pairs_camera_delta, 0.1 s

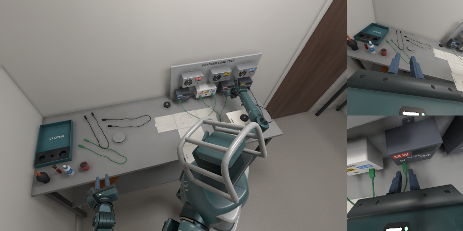R 407 -170 1500, -19 -1 98, 96 -20 19, 19. L -315 281 866, -32 -46 83, 94 -25 23, 27. Base. Camera 1139, 3 -61 -79

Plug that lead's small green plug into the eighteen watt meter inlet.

R: position x=+1 y=+2 z=-2 rotation rx=+0.0 ry=-0.1 rz=-0.1 | base forward=+0 left=+0 turn_left=+0.0
